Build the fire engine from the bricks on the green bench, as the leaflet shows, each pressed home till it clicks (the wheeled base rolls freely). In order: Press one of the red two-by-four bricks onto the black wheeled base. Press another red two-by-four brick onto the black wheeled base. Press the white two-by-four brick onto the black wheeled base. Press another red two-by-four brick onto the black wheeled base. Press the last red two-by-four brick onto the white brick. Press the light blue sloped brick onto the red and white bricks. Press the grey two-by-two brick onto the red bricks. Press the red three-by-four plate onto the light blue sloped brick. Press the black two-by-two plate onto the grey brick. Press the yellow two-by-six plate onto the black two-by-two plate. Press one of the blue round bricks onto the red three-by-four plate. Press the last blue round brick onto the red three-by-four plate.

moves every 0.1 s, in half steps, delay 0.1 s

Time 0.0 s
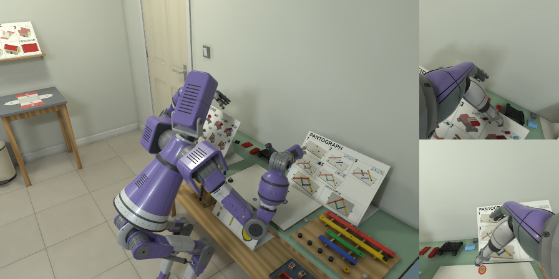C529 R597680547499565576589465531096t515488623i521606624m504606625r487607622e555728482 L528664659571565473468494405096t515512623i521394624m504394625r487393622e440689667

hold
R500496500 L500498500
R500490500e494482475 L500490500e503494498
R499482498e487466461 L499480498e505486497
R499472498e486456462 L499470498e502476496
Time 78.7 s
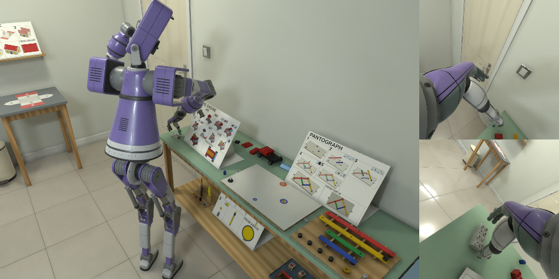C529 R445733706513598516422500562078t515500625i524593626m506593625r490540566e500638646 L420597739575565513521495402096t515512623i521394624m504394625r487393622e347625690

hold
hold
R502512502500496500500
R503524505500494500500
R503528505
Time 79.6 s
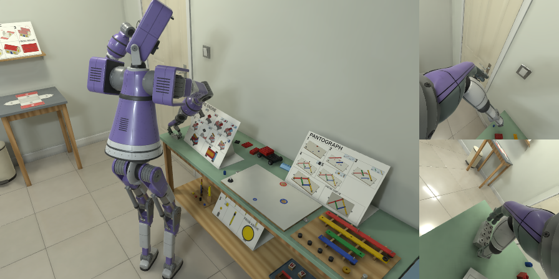C529 R445740707512598517420500559072t515503625i524591626m506589625r490540566e495641647 L420597739575565513521495402096t515512623i521394624m504394625r487393622e347625690

R500502500t500504500i500497500m500495500
Rt500504500m500495500
Rt500504500i500497500m500495500
Rt500504500i500497500m500495500
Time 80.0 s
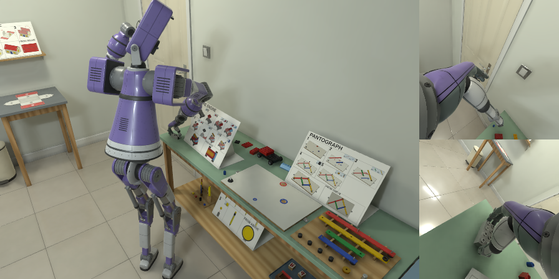C529 R445741707512598517420500560064t515507625i524588626m506584625r490540566e495642647 L420597739575565513521495402096t515512623i521394624m504394625r487393622e347625690

Rt500499500i500497500m500500499
Ri500497500m500501500
Ri500497500
Ri500497500
Ri500496500
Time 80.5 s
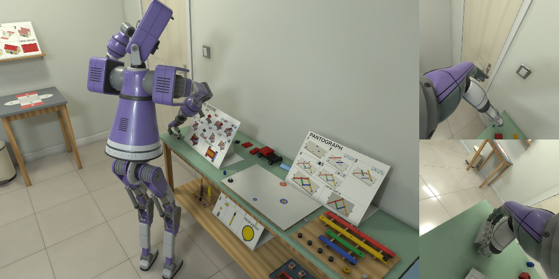C529 R445741707512598517420500560063t515506625i524584626m506584626r490540566e495642647 L420597739575565513521495402096t515512623i521394624m504394625r487393622e347625690

hold
Rt500506500i500499499m500497499
R500498500t501517499i499495499m500492498r500500498
R500482500t501526497i499490499m500488498r500500497
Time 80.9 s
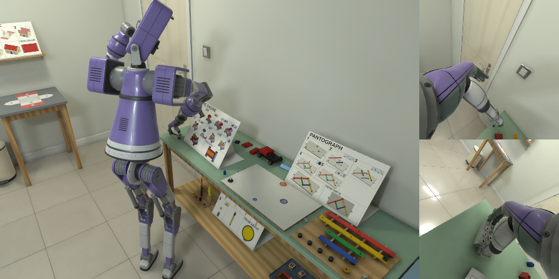C529 R445741707512598517420500560061t515507624i524582625m506583625r490540566e495642647 L420597739575565513521495402096t515512623i521394624m504394625r487393622e347625690

R502462500t501526497i499487499m500488498r500500497
R504440501502502500500t501527496i499484498m500485497r500500497
R509424497502504502500r500500497
R517410495501506504500r500500497
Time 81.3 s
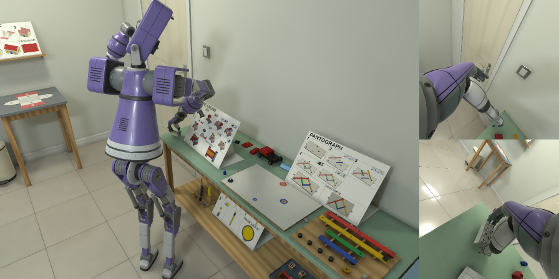C529 R445733707512598517420499560058t515509624i524582625m506582625r490540562e500637646 L420597739575565513521495402096t515512623i521394624m504394625r487393622e347625690

R524400492503508505500t502528496i499486498r500500497
R532396489505510505500
R539398487505514505500r500501497
R545406486505516507500
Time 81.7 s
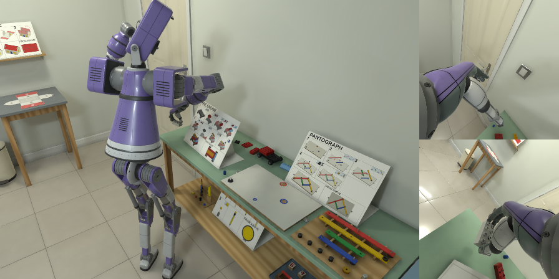C529 R450712705510597520424495564058t515509624i524581625m507582625r490540559e513626642 L420597739575565513521495402096t515512623i521394624m504394625r487393622e347625690

R553410485507518507500
R562412484506520509500r500501499
R566418481505522509500
R573424480505524509500
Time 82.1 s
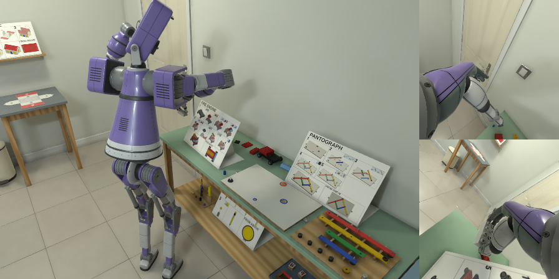C529 R463690702507597524435486575058t515509624i524581625m507582625r490542556e530615626 L420597739575565513521495402096t515512623i521394624m504394625r487393622e347625690

R577432477505526509500
R586438474505530509500
R590446473505530509500
R596454472505530509500e531480414
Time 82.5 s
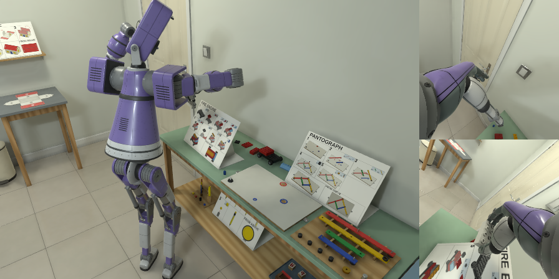C529 R480675696506596526453480586058t515509624i524581625m507582625r490542556e539611609 L420597739575565513521495402096t515512623i521394624m504394625r487393622e347625690

R598462473503532509500
R601472469501534508500
R599482467501532508500
R601490467501534508500
